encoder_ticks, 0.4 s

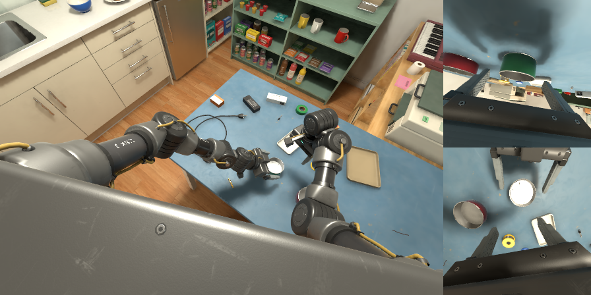R joints 23 -9 11 82 -42 -108 79, 535 -195 157, 0 1 -100, 71 71 0, 82. L joints 51 0 -120 57 6 -10 74, 508 -119 55, 35 -68 -64, 89 46 0, 110. Torso joints 945. Base. Camera 114 16 843, 48 11 -87, 24 -97 0
2308,1943,2172,2986,1571,814,2943,82,2631,2052,682,2699,2113,1939,2891,110,945,0,0,2048

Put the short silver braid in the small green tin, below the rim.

2308,1942,2174,2993,1570,809,2941,82,2718,2164,681,2964,2099,1813,2894,110,945,0,0,2048
